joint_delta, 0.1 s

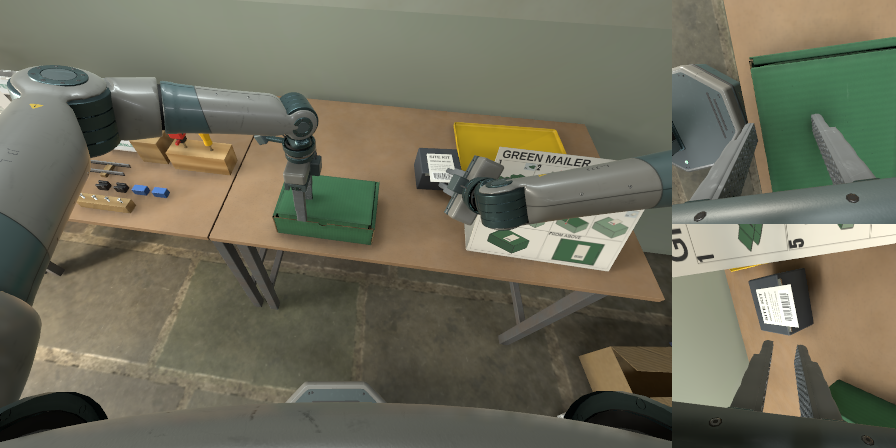R joints 87 52 -124 126 8 -67 40, 632 -277 175, 78 0 -63, -58 39 -72, 26. L joints 83 20 -107 87 88 -73 -31, 606 79 105, -7 1 -100, 99 -14 -8, 65. Torso joints 806. Base. Head 0 56. Camera 122 -1 739, 56 0 -83, 0 -100 0

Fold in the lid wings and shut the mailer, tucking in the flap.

R539499486443593567288500 L512501501500525488491501 T499 E500500
